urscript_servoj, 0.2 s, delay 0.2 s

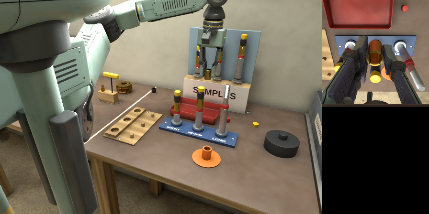R joints -26 112 79 88 67 102 114, 706 -192 972, 0 1 -100, 0 -100 -1, 22. Torso joints 572. Base. Camera -61 -374 1236, 80 38 -47, 43 -90 -1
servoj([-0.4582, 1.9634, 1.3714, 1.5421, 1.1779, 1.7722, 1.9827])
rq_move(209)
set_torso([0.572])
set_base([0.000, 0.000, 0.0000])

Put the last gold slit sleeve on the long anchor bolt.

servoj([-0.3086, 2.0427, 1.3639, 1.5284, 1.0945, 1.7778, 1.8264])
rq_move(255)
set_torso([0.571])
set_base([0.000, 0.000, -0.0002])
